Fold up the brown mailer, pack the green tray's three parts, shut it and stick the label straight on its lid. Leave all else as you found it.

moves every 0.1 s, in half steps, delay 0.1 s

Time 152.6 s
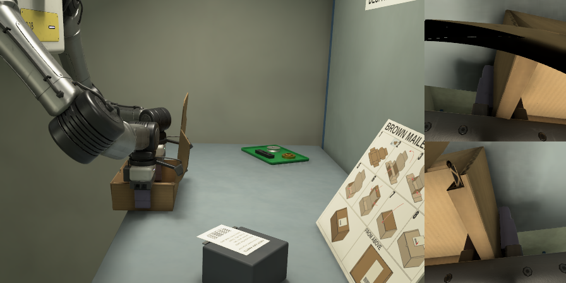C513 R457604523500600501501501400014e444537444 L457604580500600500500500400009e391553628

L500512497500502500521
R502520494
R500510493496500502486 L500506497
L500468497
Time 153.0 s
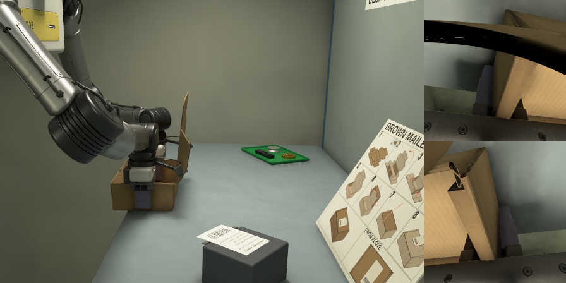C513 R457605523500600501501501400014e444537444 L457604580500600501500501400009e391553628

R501510496 L499420502
L491396516
L477402533
L460424557
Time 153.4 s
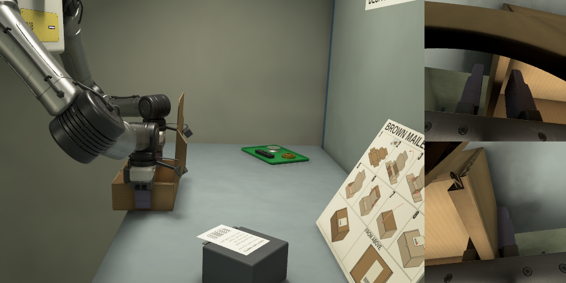C513 R457604523500600500501500400009e445537444 L456591581501600500500500400030e392551632

L447444575
L439456587
L438458589
L439458587
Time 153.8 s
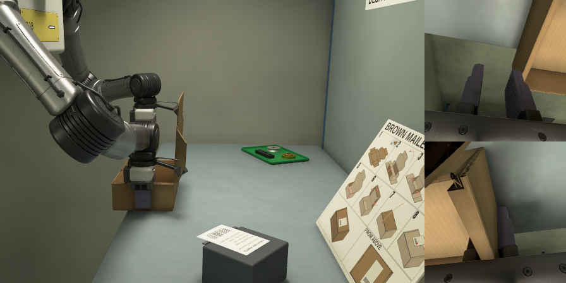C513 R457604523500600500501500400009e445537444 L447578595500600500500500400030e383540646

L444460580
L465474551
hold
L500500500
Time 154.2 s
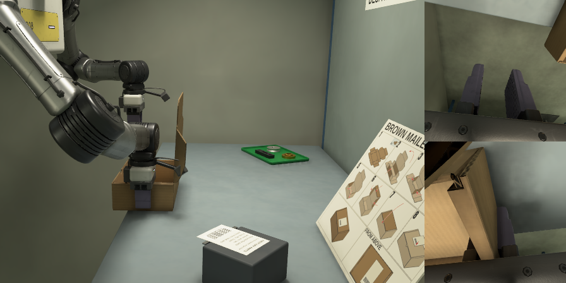C513 R457604523500600500501500400009e445537444 L436570611500600500499500400030e371522660

hold
R502510497500502500500 L506500502500502500500
R509510494500512500500 L536500508500512500500
R517510490500524500500 L569496516500522500500
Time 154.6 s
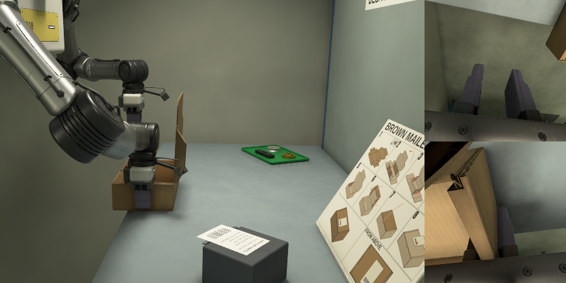C513 R457604523500600500501500400009e445537444 L436570611500600500499500400030e371522660

R522510489500530500500 L590494521500528500500
R522510489500532500500 L591494520500528500500
R520510489499532502500 L589494519500528500500
R519510491499532502500 L589494519500530500500e571514489
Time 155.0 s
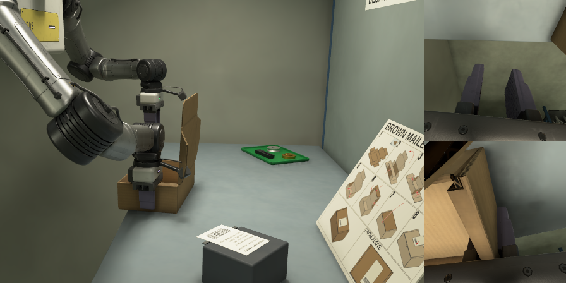C513 R460604521500600501483501401009e444538444 L452570614500600500481500402030e385523661

R522510493500532500500 L591494520500530500500
R519510494500530500500 L583494517500526500500
R513510495 L554496511500516500500
R505510496500508500521 L519498504
